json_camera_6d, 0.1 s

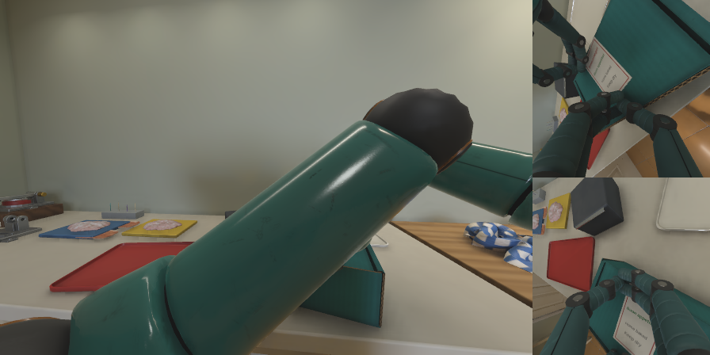R 72 106 433, -52 77 37, 85 47 22, 0, tips 0 -5 145, 12 4 146, -12 4 146. L 79 128 313, -17 70 70, 35 70 -62, 0, tips 0 3 143, 12 -5 146, -12 -4 146. Base. Camera 256, 0 -100 -9
{"right": {"position": [0.072, 0.106, 0.433], "rotation": [0.010, -0.429, 0.903, 0.853, 0.474, 0.216], "gripper": 0.000, "thumb": [0.000, -0.005, 0.145], "index": [0.012, 0.004, 0.146], "middle": [-0.012, 0.004, 0.146]}, "left": {"position": [0.079, 0.128, 0.313], "rotation": [0.922, -0.134, 0.362, 0.346, 0.703, -0.621], "gripper": 0.000, "thumb": [0.000, 0.003, 0.143], "index": [0.012, -0.005, 0.146], "middle": [-0.012, -0.004, 0.146]}, "base": [0.000, 0.000, 0.000]}

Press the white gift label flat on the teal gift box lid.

{"right": {"position": [0.073, 0.107, 0.434], "rotation": [0.009, -0.429, 0.903, 0.854, 0.474, 0.216], "gripper": 0.000, "thumb": [0.000, -0.002, 0.144], "index": [0.012, 0.002, 0.146], "middle": [-0.012, 0.003, 0.146]}, "left": {"position": [0.079, 0.132, 0.313], "rotation": [0.922, -0.133, 0.363, 0.346, 0.702, -0.622], "gripper": 0.000, "thumb": [0.000, 0.001, 0.143], "index": [0.012, -0.001, 0.145], "middle": [-0.012, -0.001, 0.145]}, "base": [0.000, 0.000, 0.000]}
